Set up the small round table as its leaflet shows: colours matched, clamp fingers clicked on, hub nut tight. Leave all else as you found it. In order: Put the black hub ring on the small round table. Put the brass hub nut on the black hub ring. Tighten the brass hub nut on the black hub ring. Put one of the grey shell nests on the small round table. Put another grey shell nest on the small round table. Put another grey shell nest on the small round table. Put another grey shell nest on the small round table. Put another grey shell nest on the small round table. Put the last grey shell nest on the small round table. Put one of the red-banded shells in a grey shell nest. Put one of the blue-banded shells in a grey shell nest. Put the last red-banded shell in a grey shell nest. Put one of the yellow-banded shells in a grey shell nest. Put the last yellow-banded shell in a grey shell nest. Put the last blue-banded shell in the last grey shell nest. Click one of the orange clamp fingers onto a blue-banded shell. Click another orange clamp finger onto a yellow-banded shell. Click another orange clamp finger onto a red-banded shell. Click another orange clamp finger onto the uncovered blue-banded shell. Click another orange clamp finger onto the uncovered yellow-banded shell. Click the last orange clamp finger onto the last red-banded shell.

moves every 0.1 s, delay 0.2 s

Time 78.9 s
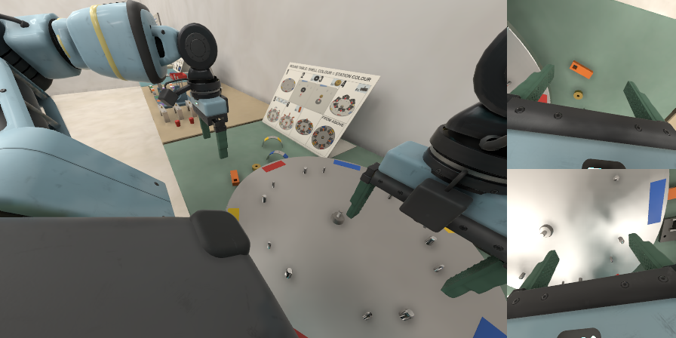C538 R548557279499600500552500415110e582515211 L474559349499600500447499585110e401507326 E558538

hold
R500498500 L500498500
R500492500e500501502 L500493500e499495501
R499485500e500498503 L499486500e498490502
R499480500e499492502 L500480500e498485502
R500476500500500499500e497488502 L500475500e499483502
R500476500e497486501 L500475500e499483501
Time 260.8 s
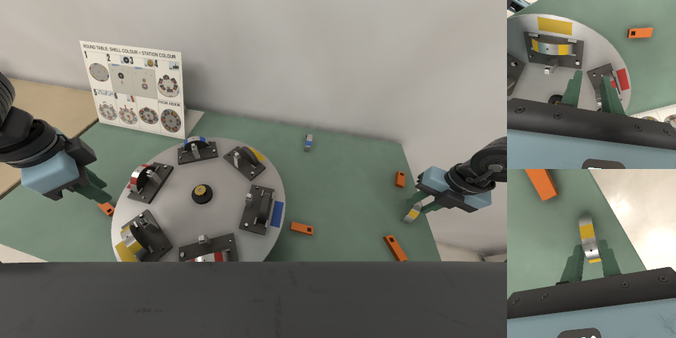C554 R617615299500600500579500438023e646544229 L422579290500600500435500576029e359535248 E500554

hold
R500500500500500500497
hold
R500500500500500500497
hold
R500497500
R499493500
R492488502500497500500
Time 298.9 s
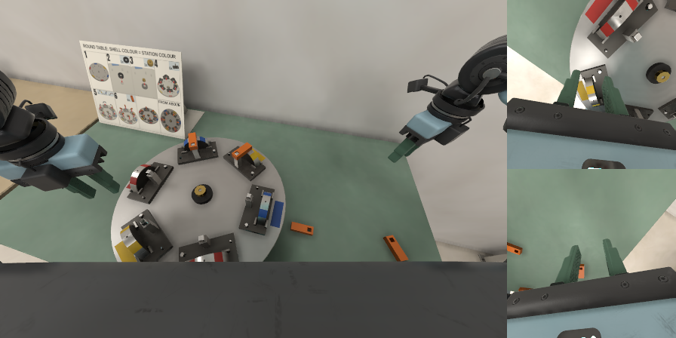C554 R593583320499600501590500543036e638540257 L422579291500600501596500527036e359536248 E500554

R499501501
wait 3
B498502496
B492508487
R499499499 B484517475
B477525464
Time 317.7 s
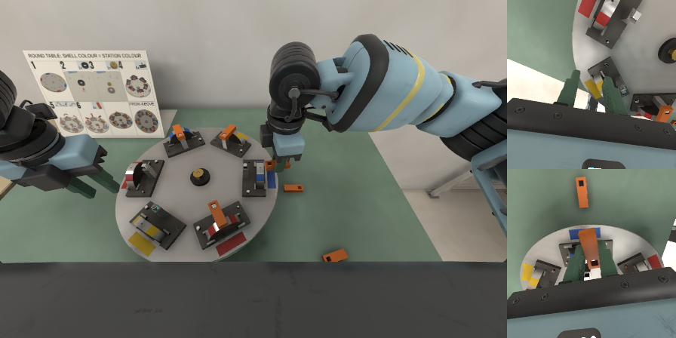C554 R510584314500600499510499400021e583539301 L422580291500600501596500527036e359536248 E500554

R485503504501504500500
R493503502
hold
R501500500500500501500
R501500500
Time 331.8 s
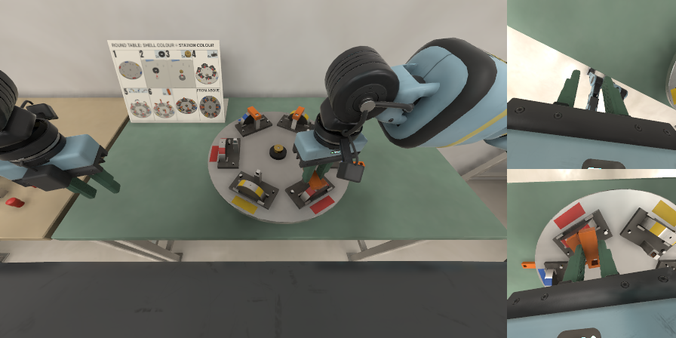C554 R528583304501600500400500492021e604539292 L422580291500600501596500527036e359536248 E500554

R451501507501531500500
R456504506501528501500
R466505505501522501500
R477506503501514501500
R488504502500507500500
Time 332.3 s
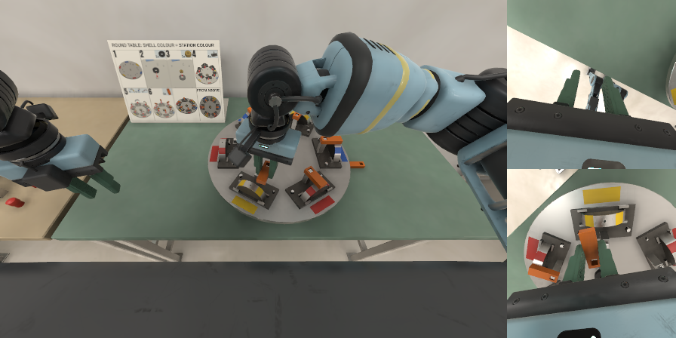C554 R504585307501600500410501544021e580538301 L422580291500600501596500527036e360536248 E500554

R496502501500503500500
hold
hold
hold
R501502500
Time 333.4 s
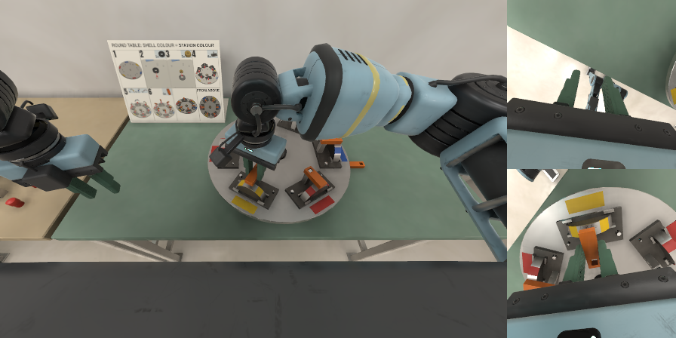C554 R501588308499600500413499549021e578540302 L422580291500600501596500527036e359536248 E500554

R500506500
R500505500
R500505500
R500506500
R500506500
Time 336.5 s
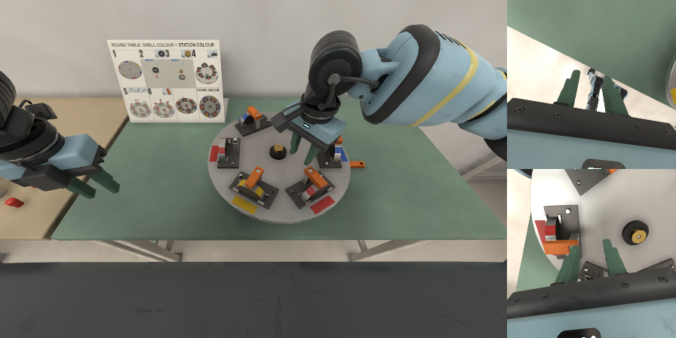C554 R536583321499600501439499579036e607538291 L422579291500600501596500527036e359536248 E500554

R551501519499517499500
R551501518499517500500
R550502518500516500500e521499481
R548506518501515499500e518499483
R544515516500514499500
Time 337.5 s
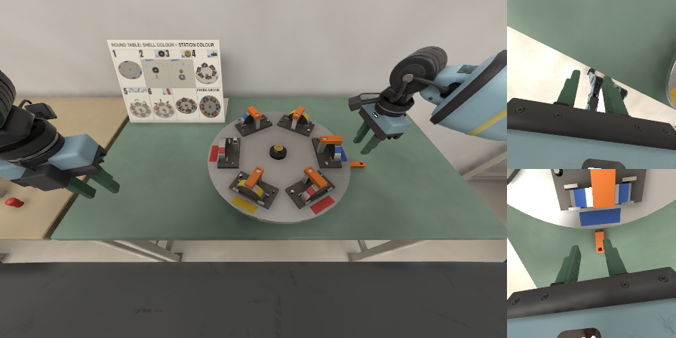C554 R584598339500600500490500600036e626545274 L422579291500600501596500527036e359536248 E500554

R517527506500505500500
R511517504501503500500
R505507502
hold
hold
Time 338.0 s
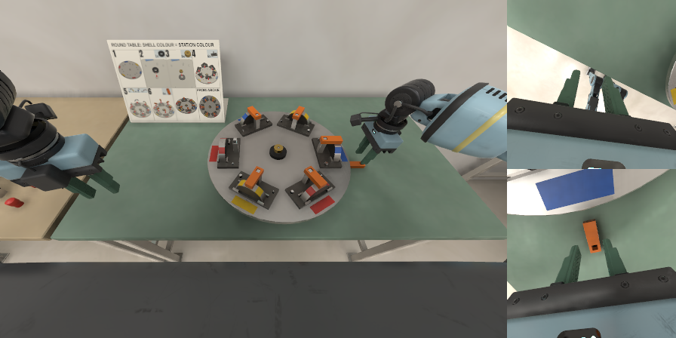C554 R592611342499600500499500600036e627549273 L422579291500600501596500527036e359536248 E500554

R499503500
R499507500500501499500
R499513501
R499516501
R500518501
R500517501
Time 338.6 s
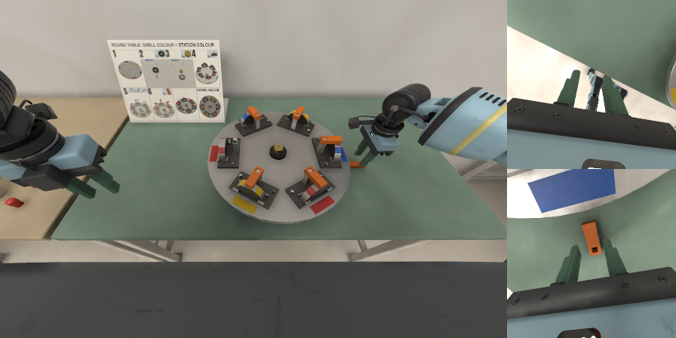C554 R592615342500600500500500600036e626551274 L422579291500600501596500527036e359536248 E500554

R500513500
R500508500e498500502
R500504500
hold
hold
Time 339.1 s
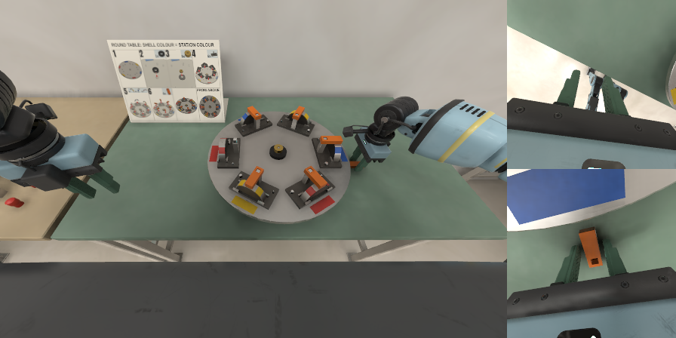C554 R592623343500600500500500600036e625553274 L422580291500600501596500527036e359536248 E500554

R500500500
R500500500500500500464
hold
hold
hold
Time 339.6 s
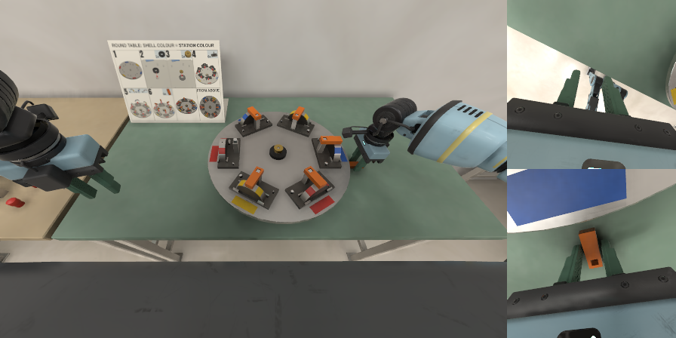C554 R591623343500600500500500600022e625554274 L422580291500600501596500527036e359536248 E500554

R500499500
R500494500
R500487500
R498476500
R496466500
R492457501
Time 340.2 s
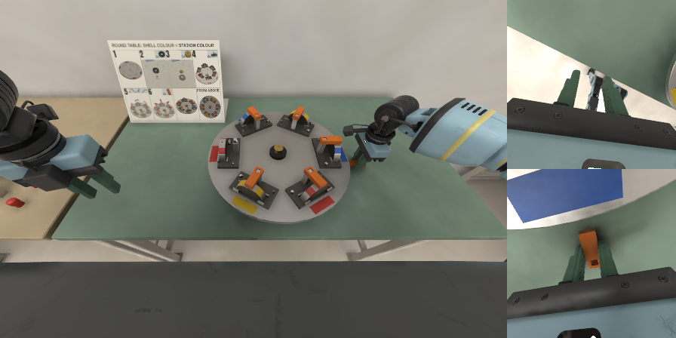C554 R591619342500600500500500600021e626552274 L422580291500600501596500527036e359536248 E500554

R488452501
R482452500499501500500
R477455500e491481511
R470462500e488482513
R464470500
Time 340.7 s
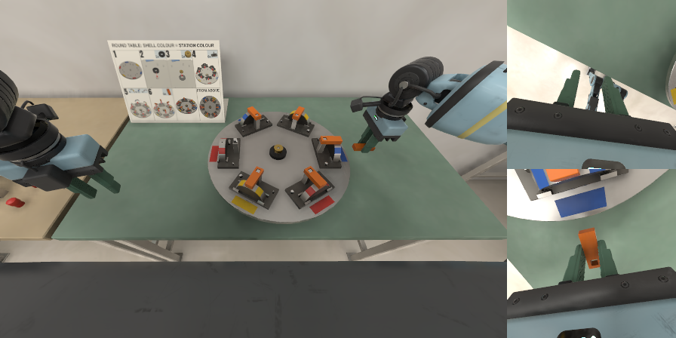C554 R585595343500600500501500600021e624542277 L422580291500600501596500527036e359536248 E500554

R457481501
R452490501
R449497500
R447499500
R447500500
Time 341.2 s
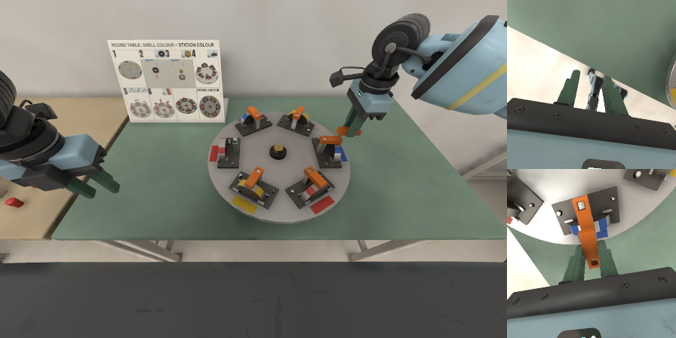C554 R562582342501600499501501600021e612538287 L422579291500600501596500527036e359536248 E500554

R447500500
R447500500e464496517
R447500500501500501500
R447500500
R447501500
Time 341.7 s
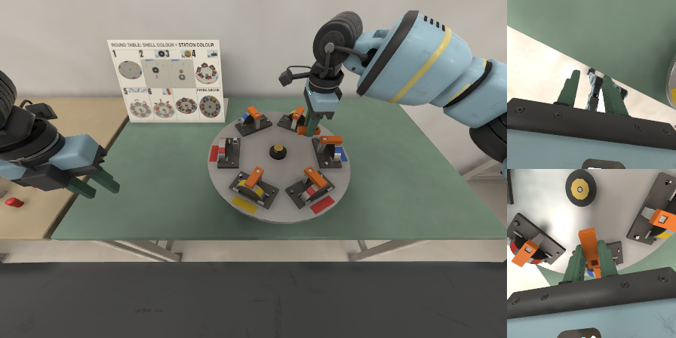C554 R533583342501600499501501600021e592537298 L422580291500600501596500527036e359536248 E500554

R447500501
R447500500
R448500500
R449501500
R452502500
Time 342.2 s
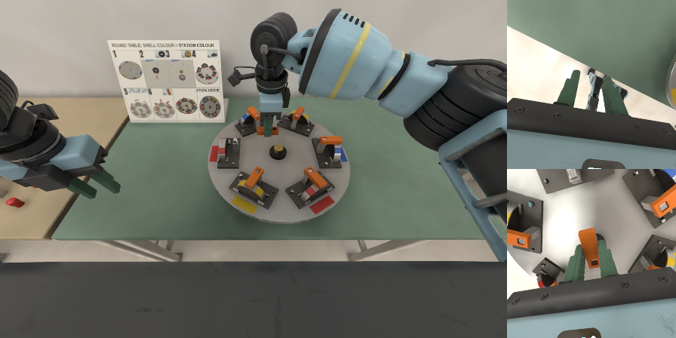C554 R504583342500600499501501600021e567537303 L422580291500600501596500527036e359536248 E500554

R458504500
R471505500
R483505500
R493502500
hold
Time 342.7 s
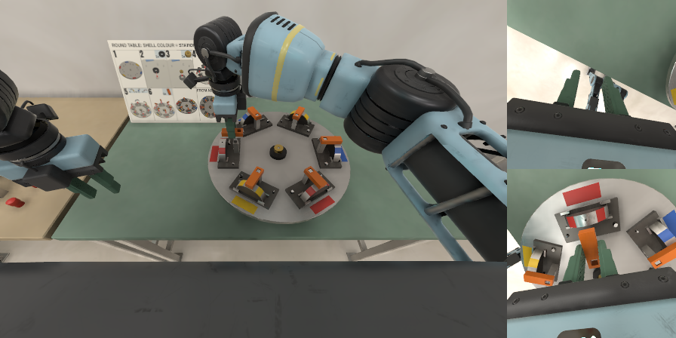C554 R483585342500600499501501600021e547537301 L422580291500600501596500527036e360536249 E500554

hold
R500501500
R500503500500499500500
R499505500
R499506500500499499500
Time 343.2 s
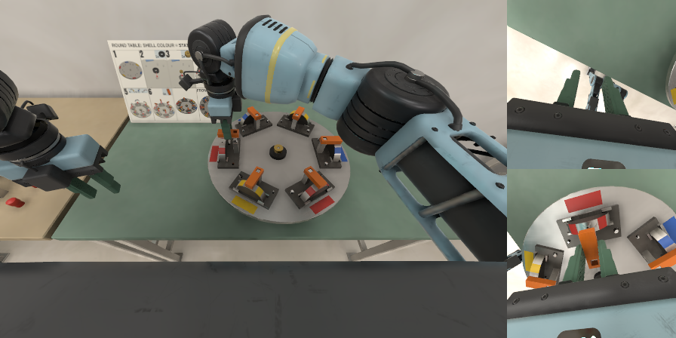C554 R481586342500600500500500600021e547537301 L422580291500600501596500527036e359536248 E500554

R499506499
R499505499
R500505500
R500505500
R500505500
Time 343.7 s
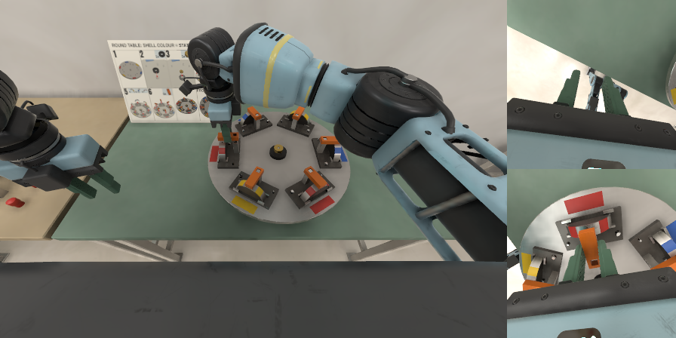C554 R481589342501600500499500600021e546539301 L422580291500600501596500527036e359536248 E500554

R500505500
R500506500
R500506500
R500505500
R500506500
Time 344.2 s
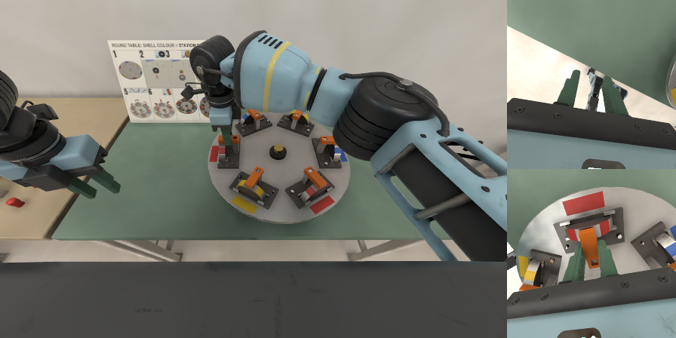C554 R481592342501600500500500600021e546540301 L422580291500600501596500527036e359536248 E500554

R500508500
R500510500
hold
R500507501
R500504501
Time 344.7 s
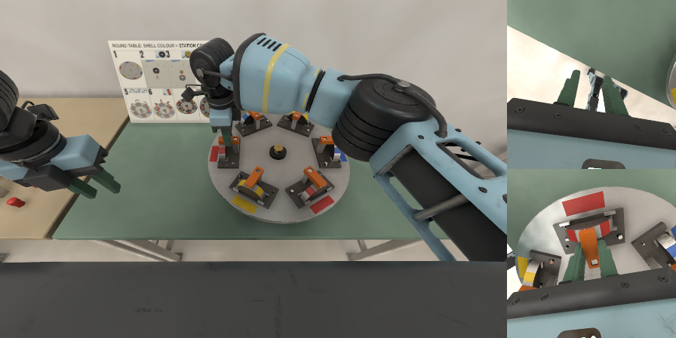C554 R481592342501600500500500600021e546541301 L422580292500600501596500527036e359536249 E500554

R500502501
R500500501
hold
hold
R500500501500500500515
hold
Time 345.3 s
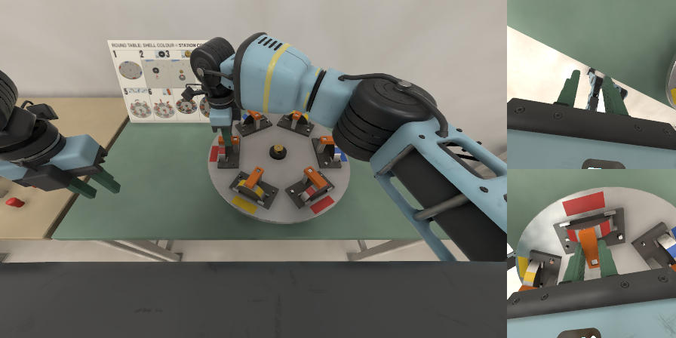C554 R481592342500600499500501600021e546540301 L422580291500600501596500527036e359536248 E500554

R500500500
hold
R500498500
R500494500
R502489499
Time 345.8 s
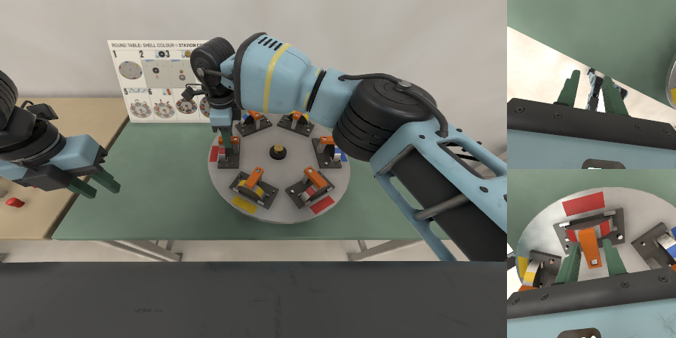C554 R481592342500600499500501600036e546540301 L422580291500600501596500527036e359536248 E500554

R508484496
R516483492500499500500
R528487486500497500500
R538492481500496500500
R544495477499496500500
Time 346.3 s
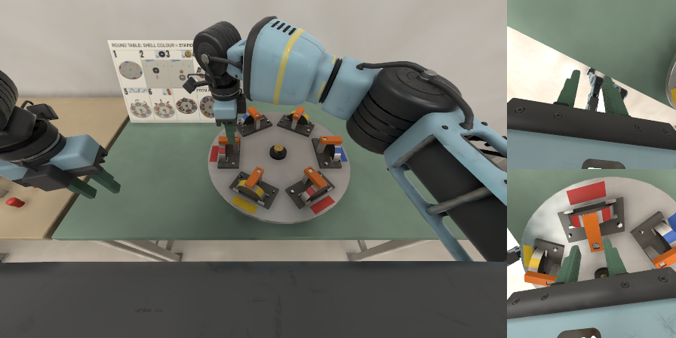C554 R488584338501600500497500600036e556537302 L422580291500600501596500527036e360536248 E500554

R547497475499496500500
R548499475499496500500
R548499475499496500500
R548499475499496500500
R548499475499496500500e550499482
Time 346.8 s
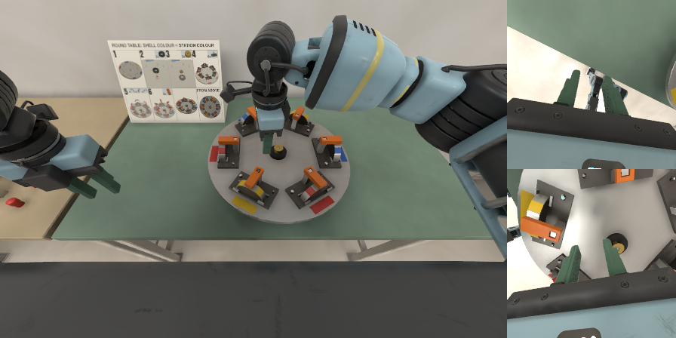C554 R513582325500600500490500599036e586538300 L422580291500600501596500527036e359536248 E500554

R548499475499496500500
R548498475499496500500
R548498475499496500500
R548499476499496500500
R547499476499495500500
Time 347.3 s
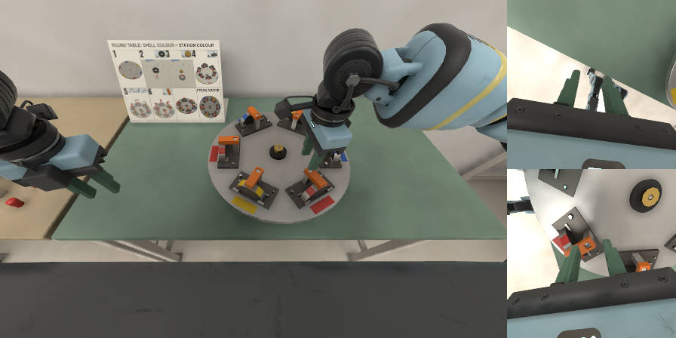C554 R539581312500600501482499598036e612538287 L422580291500600501596500527036e359536248 E500554

R547499475499495499500
R548498475500496499500
R547498476500496500500
R544498477499496500500
R539499480499497500500
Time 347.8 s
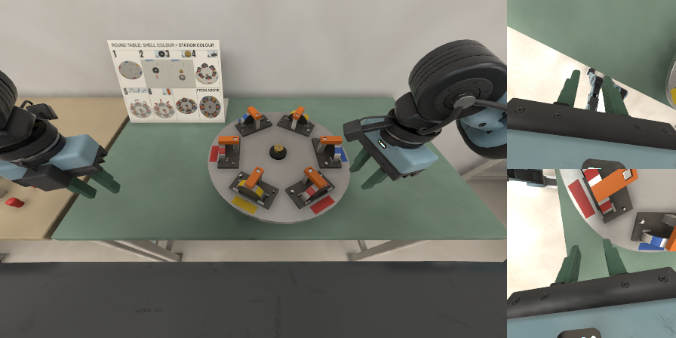C554 R566580299500600501474499597036e634539264 L422580291500600501596500527036e359536248 E500554

R528499486500498500500
R518499491
R508500496
hold
R500500500
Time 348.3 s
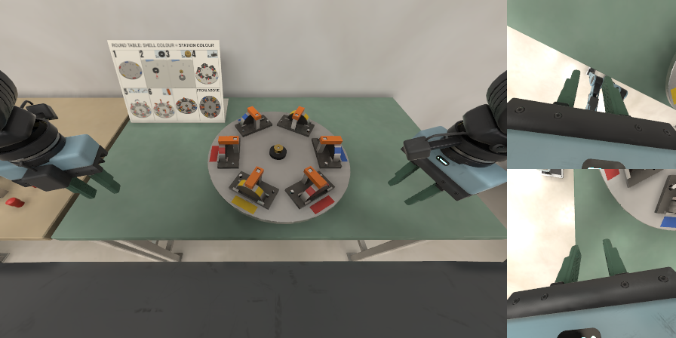C554 R579580292499600501471499596036e642540248 L422580291500600501596500527036e359536248 E500554

hold
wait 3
R500500500500499500500
hold
hold
hold
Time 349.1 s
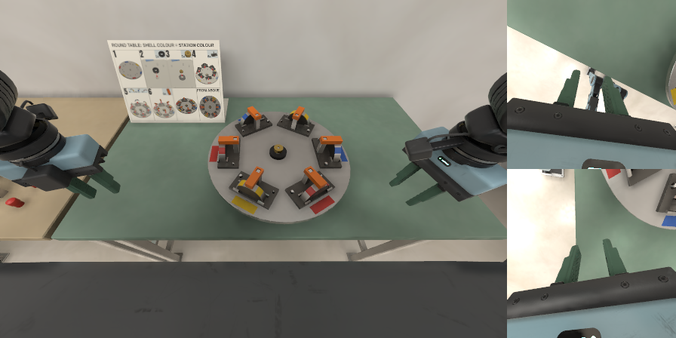C554 R579580292500600501470499595036e642540248 L422580291500600501596500527036e359536248 E500554

hold
hold
hold
hold
hold
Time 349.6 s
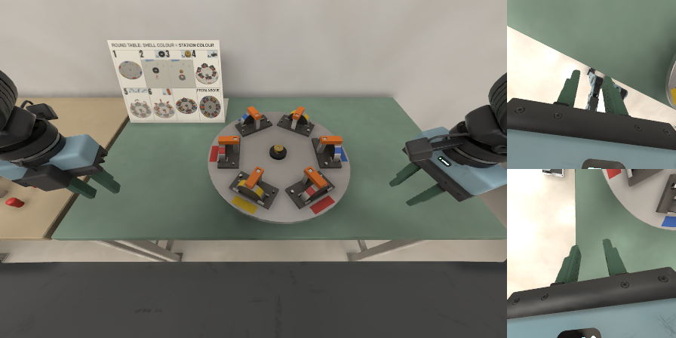C554 R579580292500600501470499595036e642540248 L422580291500600501596500527036e359536248 E500554

hold
hold
hold
hold
hold
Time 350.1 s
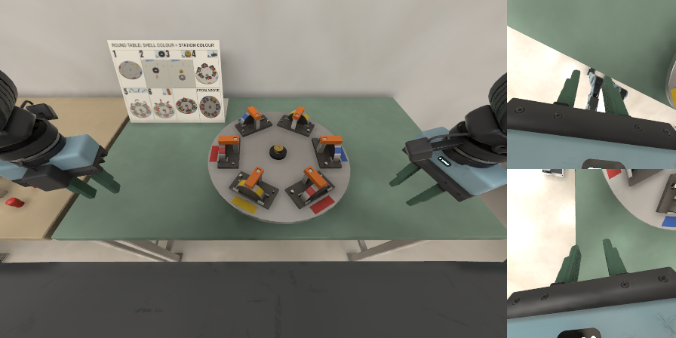C554 R579580292500600501470499595036e642540248 L422580291500600501596500527036e359536248 E500554

done
